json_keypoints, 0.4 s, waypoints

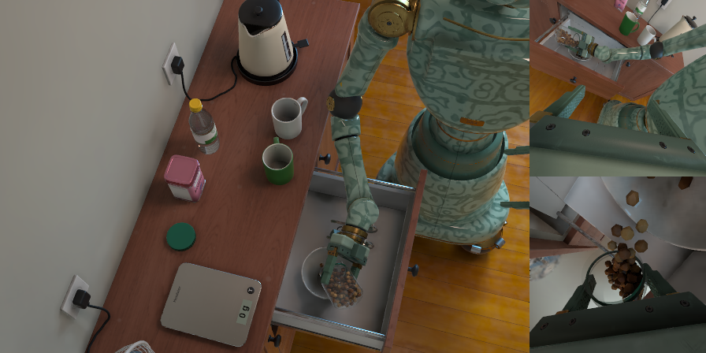R 611 -245 155, 98 -10 -19, -9 62 -78, 81. L 359 89 437, -9 -77 -63, -96 -11 27, 110. Camera 1108 -139 1808, -41 -20 -89, -28 96 -9
{"right": {"points": [494.1, -233.6, 177.5, 615.9, -276.4, 194.2, 606.9, -213.7, 115.5]}, "left": {"points": [369.8, 181.4, 512.3, 297.0, 81.7, 454.1, 421.4, 96.2, 419.0]}}

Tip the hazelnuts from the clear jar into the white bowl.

{"right": {"points": [490.2, -240.1, 178.3, 609.7, -288.5, 191.9, 606.3, -215.7, 126.0]}, "left": {"points": [369.8, 181.4, 512.3, 297.1, 81.6, 454.1, 421.4, 96.1, 419.0]}}
